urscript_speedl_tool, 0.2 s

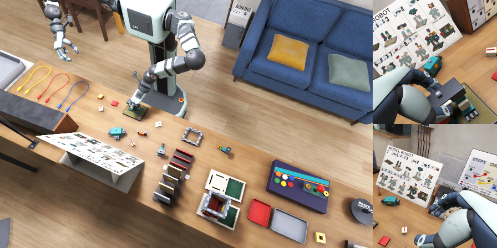R -527 835 789, 53 82 -22, -40 1 -92, 45, tips 13 10 104, 20 68 105, 5 68 105, -8 34 55. L -241 1051 655, -30 95 12, 40 1 92, 29, tips 13 -18 104, 20 -59 105, 6 -59 105, -8 -36 47. Base. Camera 1154, 5 89 45, 100 -6 0

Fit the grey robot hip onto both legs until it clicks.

speedl(in_tool([0.000, 0.000, 0.000, 0.00, 0.00, 0.00]), a=5) # right
rq_move(111) # right
set_thumb([0.000, 0.000, 0.000]) # right
set_index([0.000, 0.000, 0.000]) # right
set_middle([0.000, 0.000, 0.000]) # right
set_ring([0.000, 0.000, 0.000]) # right
speedl(in_tool([0.003, -0.002, 0.001, 0.05, 0.01, -0.03]), a=5) # left
rq_move(161) # left
set_thumb([0.000, 0.000, 0.000]) # left
set_index([0.002, -0.006, 0.001]) # left
set_middle([-0.001, -0.006, -0.004]) # left
set_ring([0.000, 0.000, 0.000]) # left
set_base([0.000, 0.000, 0.00])
